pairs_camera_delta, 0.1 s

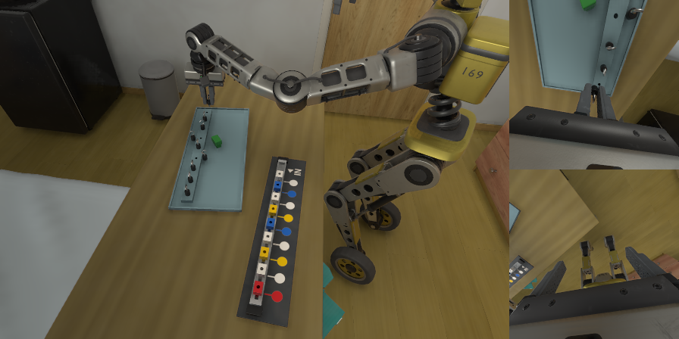R 283 -518 952, -1 68 73, 59 -59 56, 110. L -146 -222 971, -1 60 80, -100 -8 4, 12. Base. Camera 641, 1 -68 -73

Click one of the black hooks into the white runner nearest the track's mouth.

R: position x=+0 y=+0 z=+0 | L: position x=+27 y=+25 z=-29 rotation rx=+0.0 ry=+1.0 rz=+0.4 grip=-12 | base forward=+0 left=+0 turn_left=+0.0
